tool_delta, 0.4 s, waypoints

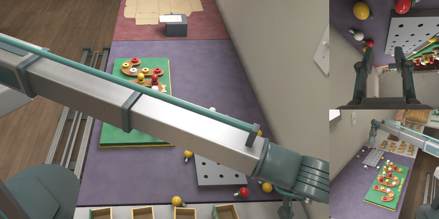R 253 605 422, -10 75 65, -99 -4 -10, 39. Base. Camera 1457, 0 69 73, 100 0 0

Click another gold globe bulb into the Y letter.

R552466495501483495500 B500500500
